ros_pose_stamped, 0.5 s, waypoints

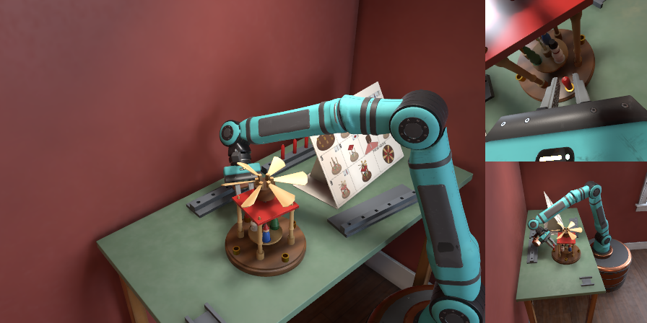R 617 319 89, -61 40 -68, 54 84 0, 26. Camera -178 1022 961, 63 -55 -56, -68 -74 -4
pose: {position: {x: 0.6166, y: 0.3188, z: 0.0893}, orientation: {x: -0.259, y: -0.880, z: -0.113, w: 0.383}}
gripper: {position: 0.0260}

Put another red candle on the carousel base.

pose: {position: {x: 0.6315, y: 0.3073, z: 0.1079}, orientation: {x: -0.260, y: -0.880, z: -0.112, w: 0.382}}
